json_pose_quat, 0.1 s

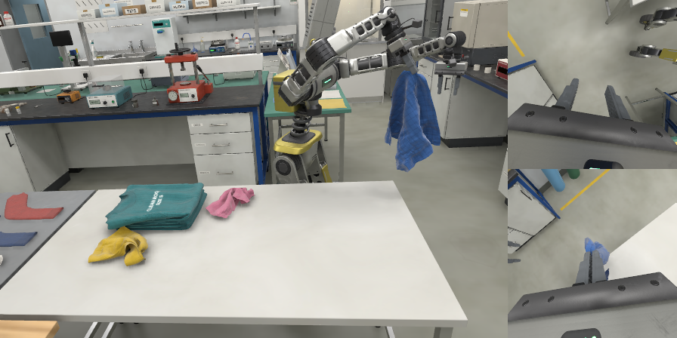R 489 -133 1290, 53 0 -85, 0 -100 0, 2. L 575 176 1142, 0 -1 -100, -99 10 0, 50. Base. Camera 732 -1543 1571, -51 75 -42, 84 53 -8
{"right": {"position": [0.489, -0.133, 1.290], "rotation": [0.001, -0.961, 0.000, -0.277], "gripper": 0.002}, "left": {"position": [0.575, 0.176, 1.142], "rotation": [0.002, 0.671, -0.742, 0.002], "gripper": 0.050}, "base": [0.000, 0.000, 0.000]}

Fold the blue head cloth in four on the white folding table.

{"right": {"position": [0.489, -0.134, 1.291], "rotation": [0.001, -0.961, 0.001, -0.277], "gripper": 0.003}, "base": [0.000, 0.000, -0.116]}
